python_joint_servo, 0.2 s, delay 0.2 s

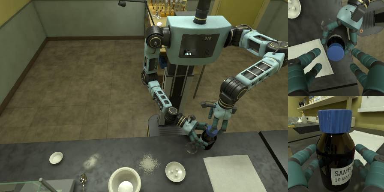R joints -5 5 -18 96 83 -30 9, 512 6 59, 67 74 -9, 74 -67 0, 76, tips 19 -46 131, 19 46 131, -19 47 131, -19 -46 131. L joints 103 10 -104 74 -75 82 -134, 510 3 183, 0 0 -100, -96 27 0, 61, tips 19 39 131, 19 -39 131, -19 -39 131, -19 39 131. Torso joints 792. Camera 943 -362 826, -70 6 -72, 7 100 2
right.servo_j([-0.084, 0.089, -0.316, 1.684, 1.444, -0.520, 0.164])
right.gripper.move(0.076)
right.move_thumb(0.019, -0.046, 0.131)
right.move_index(0.019, 0.046, 0.131)
right.move_middle(-0.019, 0.047, 0.131)
right.move_ring(-0.019, -0.046, 0.131)
left.servo_j([1.798, 0.176, -1.813, 1.300, -1.304, 1.437, -2.339])
left.gripper.move(0.061)
left.move_thumb(0.019, 0.039, 0.131)
left.move_index(0.019, -0.039, 0.131)
left.move_middle(-0.019, -0.039, 0.131)
left.move_ring(-0.019, 0.039, 0.131)
torso.move(0.792)

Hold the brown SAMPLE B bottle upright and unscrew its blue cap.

right.servo_j([-0.086, 0.090, -0.313, 1.684, 1.456, -0.522, 0.150])
right.move_middle(-0.019, 0.046, 0.131)
left.servo_j([1.779, 0.177, -1.816, 1.294, -1.318, 1.428, -2.418])
